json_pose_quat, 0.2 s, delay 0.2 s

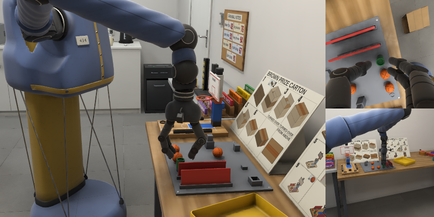R 841 -342 68, -1 1 -100, -96 -29 0, 42, tips 0 -33 177, 15 32 178, -15 31 178. Base. Camera 1294 -1224 534, -49 82 -31, 86 52 2
{"arm": {"position": [0.841, -0.342, 0.068], "rotation": [0.002, -0.804, 0.594, 0.006], "gripper": 0.042, "thumb": [0.000, -0.033, 0.177], "index": [0.015, 0.032, 0.178], "middle": [-0.015, 0.031, 0.178]}, "base": [0.000, 0.000, 0.000]}

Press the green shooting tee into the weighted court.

{"arm": {"position": [0.842, -0.344, 0.065], "rotation": [0.000, -0.808, 0.590, 0.003]}}
